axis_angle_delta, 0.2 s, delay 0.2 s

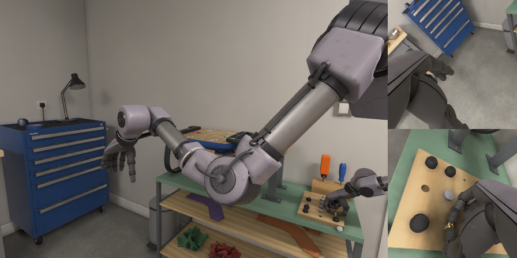R 181 -393 720, -10 -2 -99, 99 -12 -10, 2, tips 16 33 109, 22 55 110, 5 43 71, -11 40 62, -27 38 57. L 592 425 994, 0 0 -100, -100 0 0, 96, tips 15 12 123, 26 -105 124, 5 -106 125, -16 -106 122, -40 -102 103. Base. Camera -58 693 1263, 74 -65 -17, -66 -76 2

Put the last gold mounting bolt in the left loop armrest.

right rotation: 0.30 0.07 -0.95 0.1; gripper: 1.1; thumb: 0.0 -0.6 0.0; index: 0.1 0.8 0.0; middle: 0.0 0.0 0.2; ring: 0.0 0.0 0.2; little: 0.0 0.0 0.2
